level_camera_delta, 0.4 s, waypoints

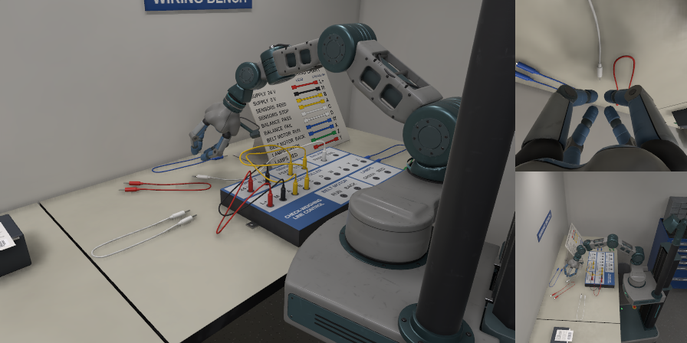R -159 405 1059, -56 83 7, -68 -40 -62, 23, tips 0 -21 157, 21 0 157, 0 21 157, -20 0 157. Base. Camera 1317, 0 41 91, 100 0 0

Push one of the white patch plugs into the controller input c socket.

R499542502504500523501t500501500i500500501m500500500r499500501 B500500500
